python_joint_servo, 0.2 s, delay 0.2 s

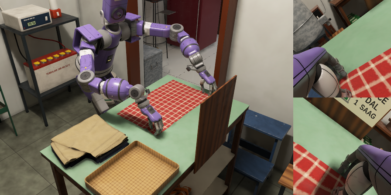R joints 96 45 -64 73 54 -57 29, 684 -287 825, 1 0 -100, 100 0 1, 34, tips 15 24 125, 23 74 127, 4 71 126, -14 74 124. L joints 120 35 -105 69 65 -45 49, 703 200 825, 1 0 -100, -100 1 -1, 33, tips 15 -24 125, 22 -70 127, 3 -74 128, -14 -74 123. Torso joints 351. Base. Camera 1422 -1183 1766, -56 63 -54, 76 65 -2
right.servo_j([1.684, 0.777, -1.122, 1.265, 0.940, -1.003, 0.500])
right.gripper.move(0.034)
right.move_thumb(0.015, 0.024, 0.125)
right.move_index(0.023, 0.074, 0.127)
right.move_middle(0.004, 0.071, 0.126)
right.move_ring(-0.014, 0.074, 0.124)
left.servo_j([2.088, 0.609, -1.831, 1.213, 1.142, -0.793, 0.855])
left.gripper.move(0.033)
left.move_thumb(0.015, -0.024, 0.125)
left.move_index(0.022, -0.070, 0.127)
left.move_middle(0.003, -0.074, 0.128)
left.move_ring(-0.014, -0.074, 0.123)
torso.move(0.351)
base.move(0.000, 0.000, 0.000)

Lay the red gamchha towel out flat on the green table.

right.servo_j([1.693, 0.785, -1.117, 1.287, 0.944, -1.024, 0.506])
right.gripper.move(0.054)
right.move_thumb(0.015, 0.012, 0.124)
right.move_index(0.021, 0.081, 0.125)
right.move_middle(0.004, 0.081, 0.125)
right.move_ring(-0.013, 0.081, 0.122)
left.servo_j([2.111, 0.618, -1.845, 1.236, 1.153, -0.802, 0.863])
left.gripper.move(0.054)
left.move_thumb(0.015, -0.013, 0.125)
left.move_index(0.021, -0.081, 0.125)
left.move_middle(0.004, -0.081, 0.126)
left.move_ring(-0.013, -0.082, 0.121)
torso.move(0.352)
